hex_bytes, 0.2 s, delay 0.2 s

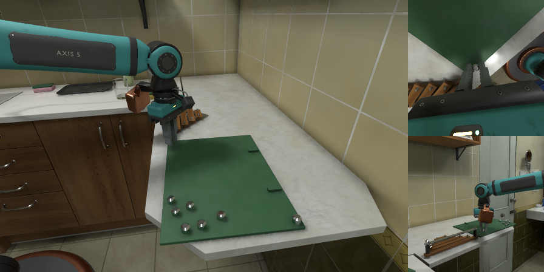R -107 322 564, 0 100 1, -48 1 -88, 16. Camera 1270, -1 49 87, 100 3 0

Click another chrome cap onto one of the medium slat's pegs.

70561D759800800800FFF
